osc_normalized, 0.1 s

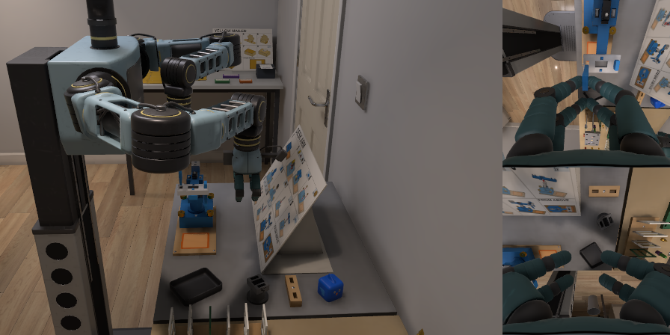R 385 -201 1041, 0 0 -100, 1 -100 0, 33, tips 19 -25 109, 19 25 109, -19 25 110, -19 -25 109. L 221 -45 1081, -4 -4 -100, 100 1 -4, 1, tips 19 7 131, 19 -10 132, -19 -4 131, -19 6 130. Base. Camera 320 -1142 1572, 7 90 -43, 100 -7 2

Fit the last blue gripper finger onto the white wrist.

[-0.001, -0.002, -0.003, 0.000, 0.000, 0.000, 0.41, 0.000, 0.000, 0.000, 0.000, 0.000, 0.000, 0.000, 0.000, 0.000, 0.000, 0.000, 0.000, -0.001, 0.001, -0.010, 0.000, 0.000, 0.000, 1.00, 0.000, 0.000, 0.000, 0.000, 0.000, 0.000, 0.000, 0.000, 0.000, 0.000, 0.000, 0.000, 0.000, 0.000, 0.000]
